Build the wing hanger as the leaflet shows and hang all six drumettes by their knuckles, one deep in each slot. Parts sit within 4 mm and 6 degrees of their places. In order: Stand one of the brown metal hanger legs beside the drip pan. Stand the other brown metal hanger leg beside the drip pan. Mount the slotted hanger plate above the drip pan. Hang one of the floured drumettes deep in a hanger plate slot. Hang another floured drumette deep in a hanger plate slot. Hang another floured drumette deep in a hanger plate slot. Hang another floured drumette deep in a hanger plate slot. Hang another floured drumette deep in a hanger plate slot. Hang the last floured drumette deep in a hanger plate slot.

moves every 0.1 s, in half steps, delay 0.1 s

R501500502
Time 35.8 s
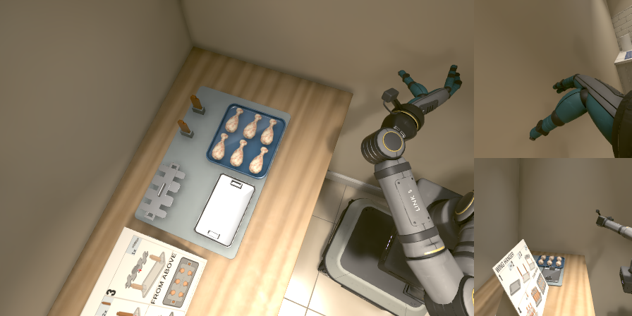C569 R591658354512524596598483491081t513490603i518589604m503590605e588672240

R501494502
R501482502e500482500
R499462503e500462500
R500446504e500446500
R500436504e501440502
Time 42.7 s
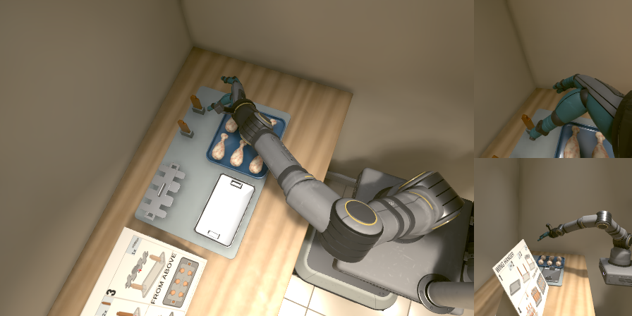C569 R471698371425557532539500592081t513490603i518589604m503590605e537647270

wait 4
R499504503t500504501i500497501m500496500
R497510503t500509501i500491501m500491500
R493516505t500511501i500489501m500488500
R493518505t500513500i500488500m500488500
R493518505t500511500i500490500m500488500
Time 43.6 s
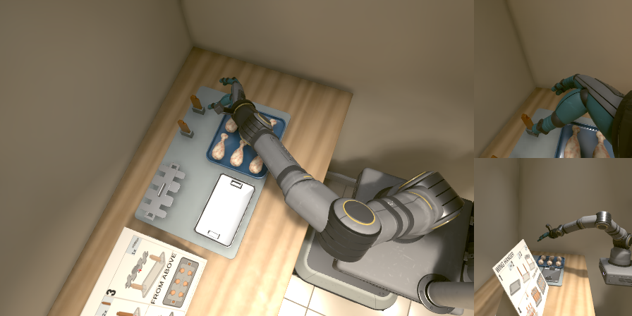C569 R470699372425557532539500592070t513498605i518580606m503581605e536648270

R493518505t500511500i500489500m500488500
R491518505t500513500i500489500m500488500
R491518505t500502500i500499500m500499500
R493520505t501511498i500494499m500497499
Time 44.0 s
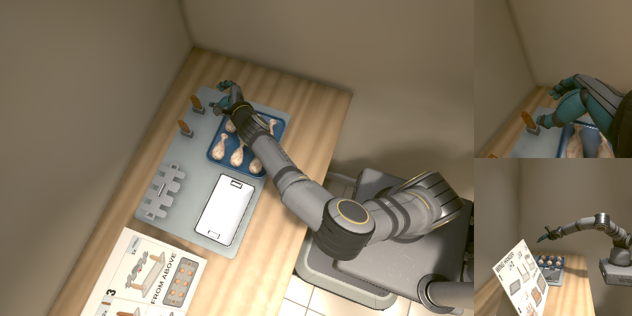C569 R469702372425557532539500592046t513510605i518568606m503568605e534650271

R493518505t500501500i500497500m500497500
R493518505t500503500i500495500m500495500
R493518505t500505500i500495500m500498500
R494520507t502523494i500485496m500494498
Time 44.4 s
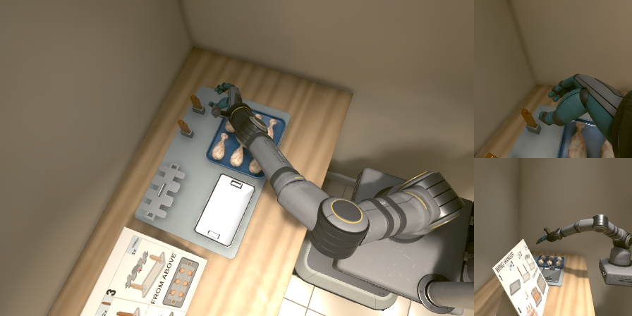C569 R468705373425557532539500592033t513517604i518563605m504563605e533652271

R493518505t500503500i500497500m500498500
R493518505t499494501i500504501m500500501
R493518505m500502501
R493518505
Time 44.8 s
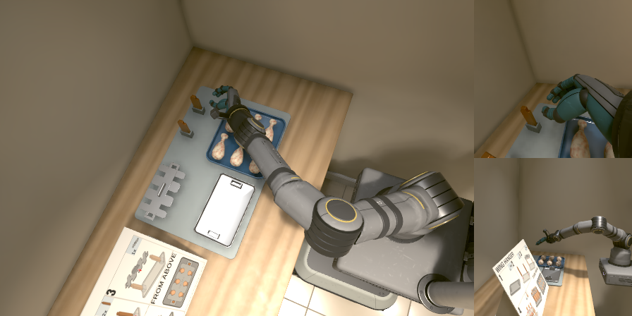C569 R466709374425557532539500592021t513525604i518556605m504560605e531655272

R493518505
R493518505
R493518505
R491518505
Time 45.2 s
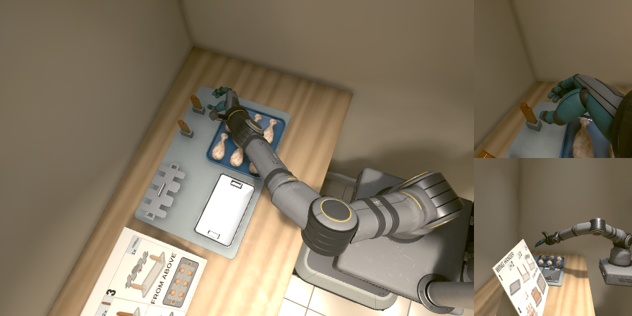C569 R465712374425557532539500592029t512519604i518560606m503561605e530657273

R491518505
R486520508
R482522509
R477526513
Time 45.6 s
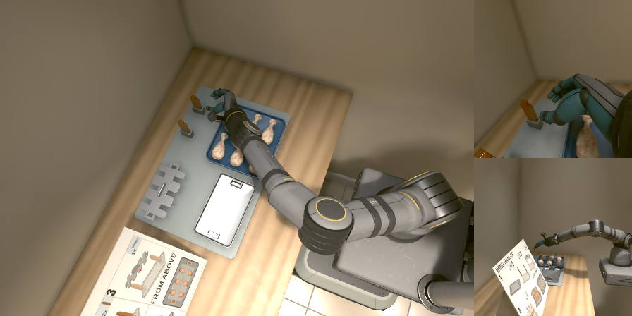C569 R463715375425557532539500592029t512519604i518560606m503561605e529660274

R473524513
R478518510498500501500
hold
hold
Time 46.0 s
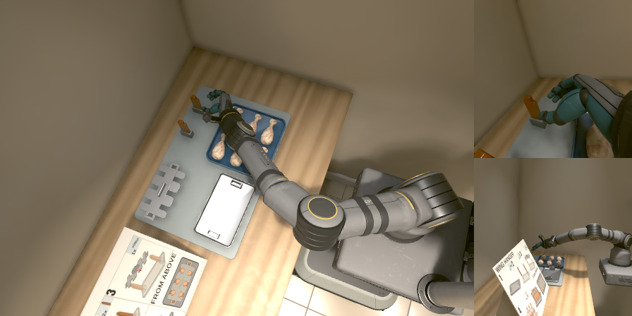C569 R459719377425557532539500592029t512519604i518560606m503561605e527666276

hold
hold
R491508505t500504500i500496500m500495500
R481516512500498500500
R468524517t500502500i500498500m500499500
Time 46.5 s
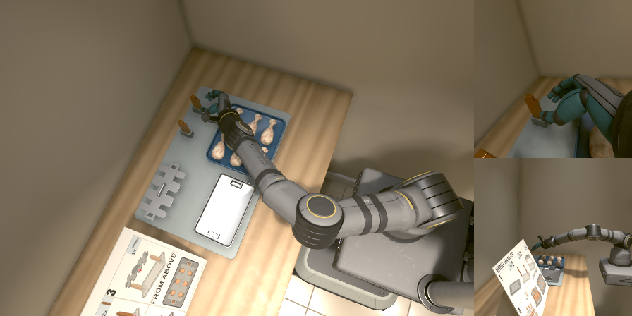C569 R459719377425557532539500592028t512519604i518559606m504560605e526666277

R462528519500496500500t501507499i500495499m500499500
R462528519t500501500i500498500
R468526517t500504499i500496499m500497499
R478518510t500502500i500496500m500495500
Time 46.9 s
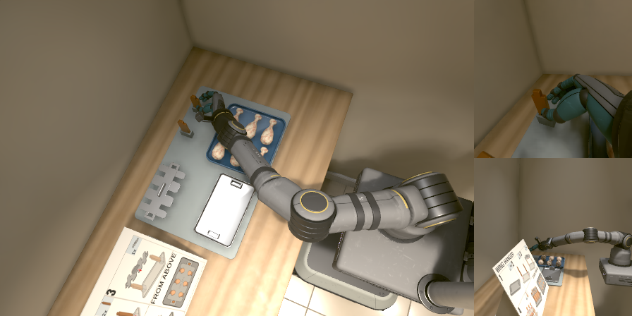C569 R453724379424558531538500592018t513525604i518554605m504557605e524673281

R488510507t500503500i500496500
Ri500496501m500496501
Rt500503500i500496500m500495500
Ri500494500m500495500
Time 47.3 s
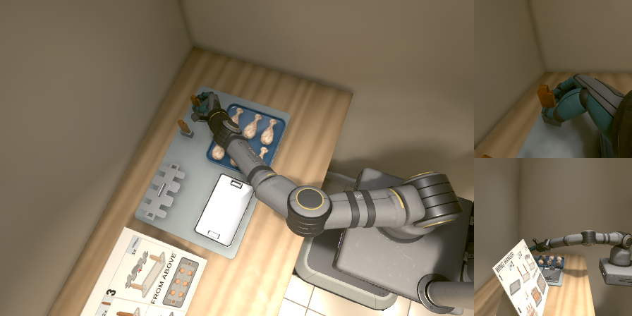C569 R450726381424558531538500593012t513527604i518550605m504552605e524677284

Rt500503501i500494500m500494500
Rt500501501m500495500
Rt500499500i500500499
R500490500t500505498i500495498m500499499
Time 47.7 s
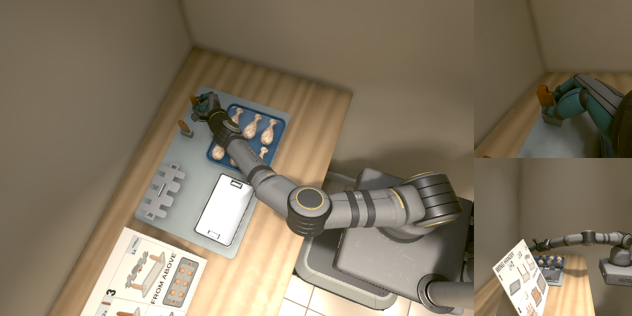C569 R450726381424557531538500593006t513528605i518546606m503546606e524677284

R500474500t500510496i499493497m500499498
R502452499t501513496i499492497m500498498
R503436497m500497498
R510436481498500501500
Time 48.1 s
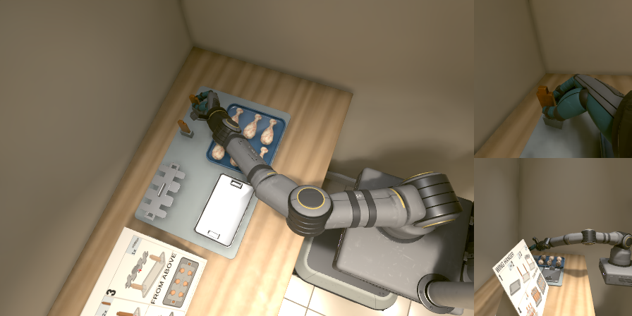C569 R450723381424558531538500593004t512529604i518545606m503546605e524674283

R521454460496498500500m500496498
R534472433492498501500
R548486409487498501500
R557492390485498501500
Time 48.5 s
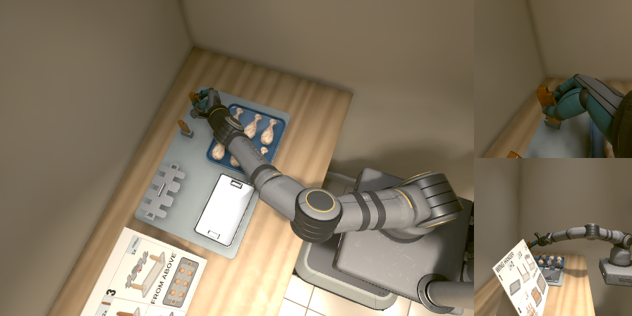C569 R453714375424558529537502593004t512529604i518545606m503546605e526665278

R562496382483498500500
R563496379483498500500
R563498379481498501500
R565498379481498501500
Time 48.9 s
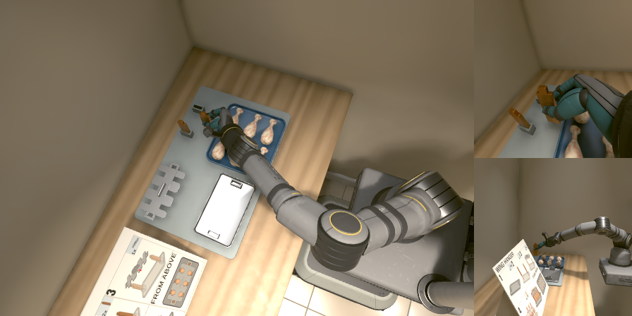C569 R462713356423560523536510593004t512529604i518545606m503546605e535653265

R565496379481498501500
R563496379482500498500
R560496383483500500500
R552500396485500499500
